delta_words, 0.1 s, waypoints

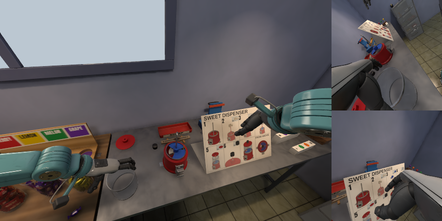R 271 286 292, -29 91 29, 72 0 70, 29, tips 16 17 124, 15 78 126, 7 44 74. L -204 485 210, 0 100 0, -84 0 -54, 96, tips 15 35 108, 21 -128 109, 4 -128 110. Base. Camera 599, 0 58 82, 100 0 0

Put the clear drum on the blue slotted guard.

R right 0 open 1t500500500m500500500 L right 6 down 15 away 13 ccw 1t500500500i500500500m500500500 B500500500
